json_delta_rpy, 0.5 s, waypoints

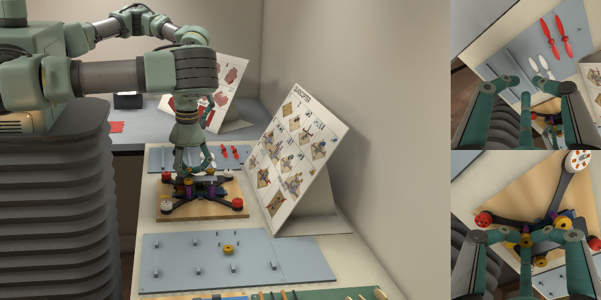R 410 34 56, 1 0 -100, 49 -87 0, 17, tips 0 -17 131, 15 8 131, -14 8 131. L 448 304 130, 0 0 -100, 100 -5 0, 25, tips 0 21 147, 18 -10 147, -18 -10 146. Base. Camera 364 -1097 572, 12 92 -37, 99 -12 2

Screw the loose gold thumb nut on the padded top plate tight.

{"right": {"position": {"x": 0.3, "y": 0.2, "z": 0.7}, "rotation": {"roll": 0.2, "pitch": 0.1, "yaw": -75.7}, "grip": 0.02, "thumb": {"thumb_x": 0.0, "thumb_y": 8.4, "thumb_z": -5.4}, "index": {"index_x": -12.6, "index_y": -6.3, "index_z": -8.4}, "middle": {"middle_x": 10.6, "middle_y": -6.2, "middle_z": -7.4}}, "left": {"position": {"x": 0.0, "y": -0.1, "z": 0.3}, "rotation": {"roll": 0.1, "pitch": 0.0, "yaw": 0.0}, "thumb": {"thumb_x": 0.0, "thumb_y": -0.3, "thumb_z": -0.2}, "index": {"index_x": 0.4, "index_y": 0.3, "index_z": -0.7}, "middle": {"middle_x": -0.2, "middle_y": 0.0, "middle_z": 0.0}}, "base": {"forward": 0.1, "left": 0.0, "turn_left": 0.0}}
